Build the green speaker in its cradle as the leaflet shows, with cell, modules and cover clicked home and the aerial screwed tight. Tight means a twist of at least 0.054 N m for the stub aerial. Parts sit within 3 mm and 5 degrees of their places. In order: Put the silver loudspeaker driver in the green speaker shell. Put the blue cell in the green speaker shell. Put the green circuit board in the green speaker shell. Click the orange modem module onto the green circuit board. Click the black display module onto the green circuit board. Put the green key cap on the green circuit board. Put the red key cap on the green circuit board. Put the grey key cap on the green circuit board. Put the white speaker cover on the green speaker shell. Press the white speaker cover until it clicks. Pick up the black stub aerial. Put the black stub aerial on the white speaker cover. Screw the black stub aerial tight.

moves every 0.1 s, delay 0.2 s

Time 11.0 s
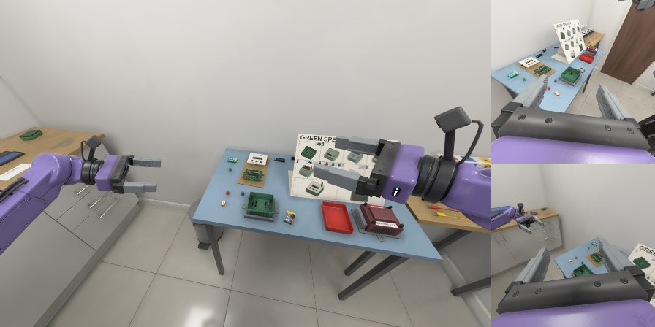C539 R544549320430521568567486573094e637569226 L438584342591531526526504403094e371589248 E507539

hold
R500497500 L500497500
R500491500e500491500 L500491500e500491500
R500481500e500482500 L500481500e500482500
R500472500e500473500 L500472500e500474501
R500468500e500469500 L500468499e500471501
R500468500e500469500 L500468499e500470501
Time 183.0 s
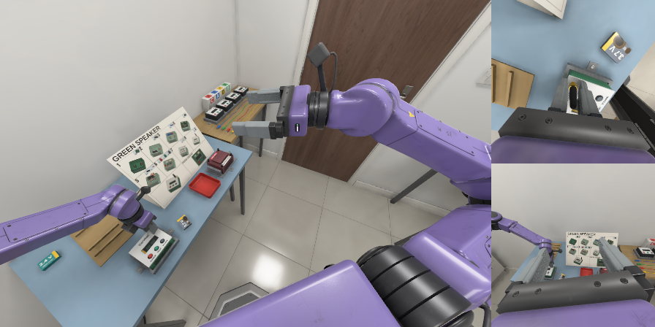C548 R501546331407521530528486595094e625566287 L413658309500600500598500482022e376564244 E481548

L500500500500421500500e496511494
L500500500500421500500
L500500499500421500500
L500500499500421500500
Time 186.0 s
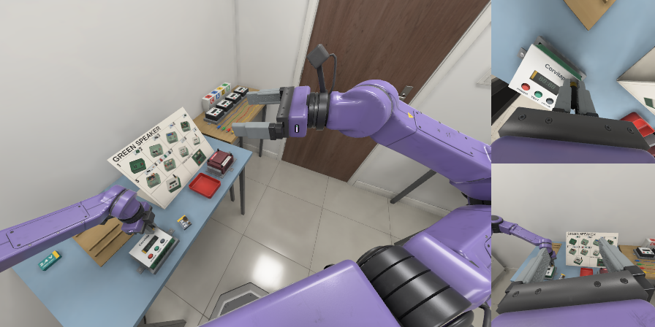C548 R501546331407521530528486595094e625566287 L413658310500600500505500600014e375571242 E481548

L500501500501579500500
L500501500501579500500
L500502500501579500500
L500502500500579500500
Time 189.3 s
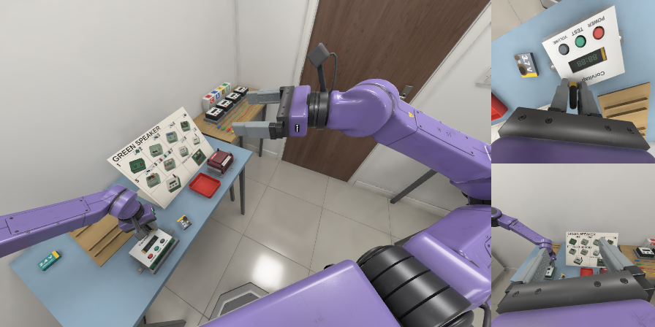C548 R501546331407521530528486595094e625566287 L413658309500600500418500443022e379559247 E481548

L500500500500421500500
L500500500500421500500e496510495
L500500500500421500500
L500500500500421500500
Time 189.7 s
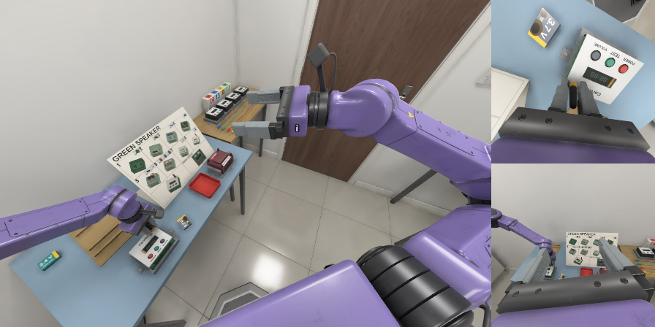C548 R501546331407521530528486595094e625566287 L413658309500600500497500400022e378561246 E481548

L500500500500421500500
L500500500500421500500
L500500500500421500500
L500500500500421500500
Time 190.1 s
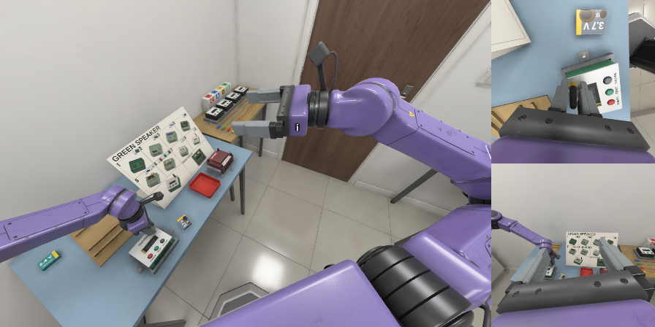C548 R501546331407521530528486595094e625565287 L413658309500600500564500423022e377563245 E481548

L500500500500421500500
L500500500500421500500
L500500499500421500500
L500500500500421500500
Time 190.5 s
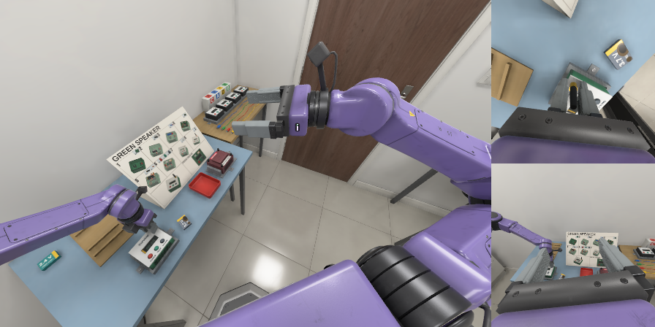C548 R501546331407521530528486595094e625565287 L413658310500600500600500496022e376565244 E481548

L500500500500421500500
L500500500500421500500
L500499500500421500500
L500500499500421500500
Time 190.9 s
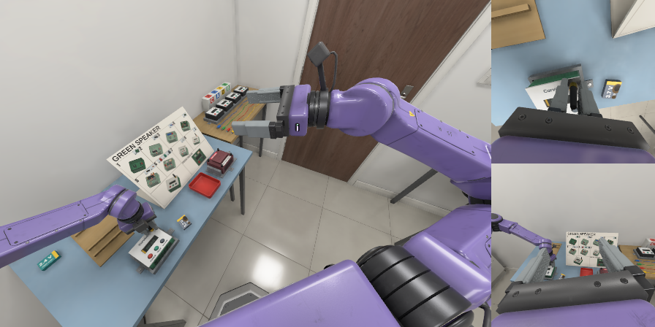C548 R501546331407521530528486595094e625565287 L413658309500600500563500578022e375568243 E481548

L500500500500421499500e498512496
L500500500500421499500
L500500500500422499500
L500500500499429500500
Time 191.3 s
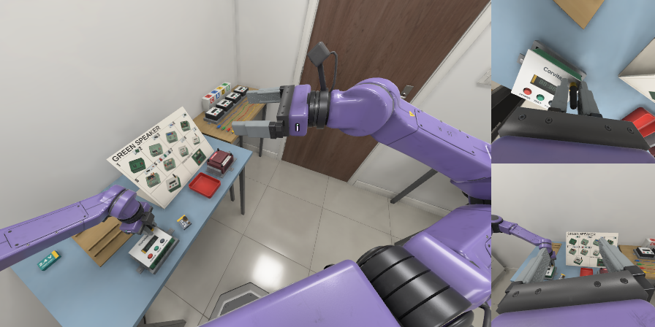C548 R501546331407521530528486595094e625565287 L413658309500600500495500600022e375570242 E481548

L500500500499439500500
L500500500499458500500
hold
hold
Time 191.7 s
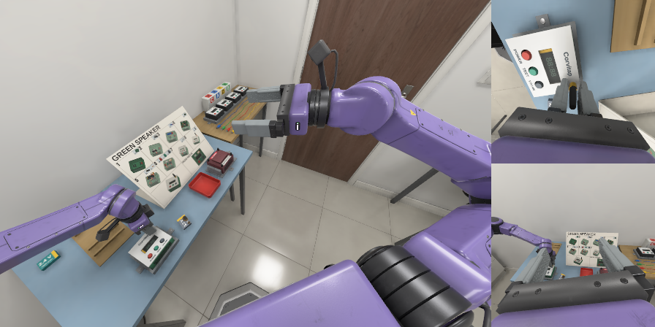C548 R501545331407521530528486595094e625565287 L413657309500600500427500568022e374572241 E481548

L500500499500497500495
hold
L500500499500500500495
L500500500500500500495
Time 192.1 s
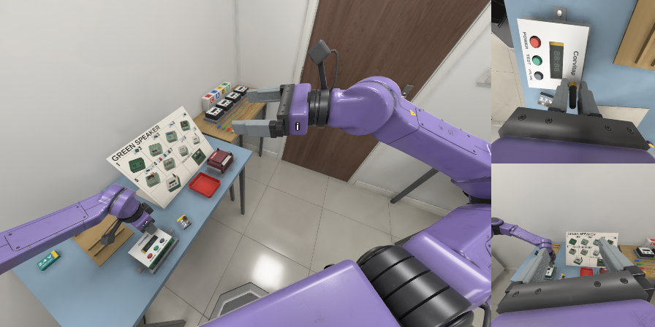C548 R501545331407521530528486595094e625565287 L413657309500600500415500552017e374573241 E481548

L500500500500500500495
hold
L500500500500500500496
L500500500500500500505
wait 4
L500500500500523500500
L500500500500546500500
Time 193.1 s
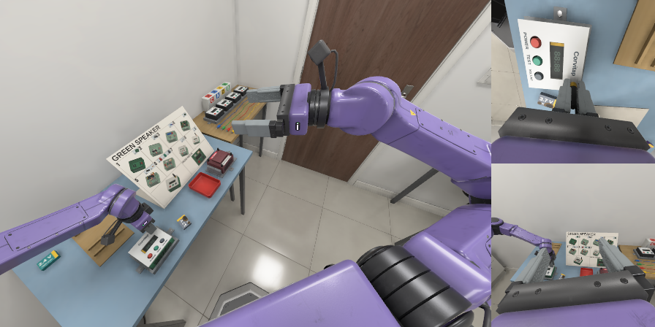C548 R501545331407521530528486595094e625565287 L413657309500600500415500552014e374573241 E481548

L500501500500566500500
L500501500501574500500
L500501500501577500500
L500501500501578500500
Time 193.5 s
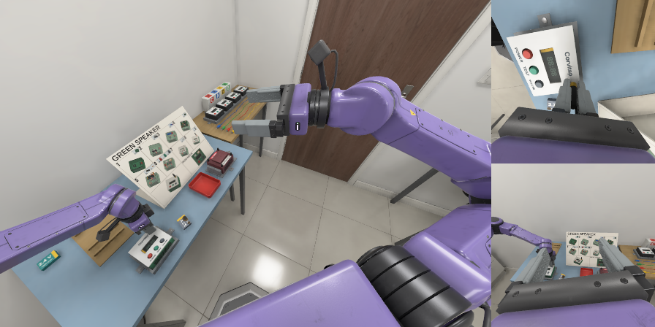C548 R501545331407521530528486595094e625565287 L413657309500600500438500578014e374572241 E481548

L500501500500579500500
L500501500500579500500
L500501500500579500500
L500501500501579500500
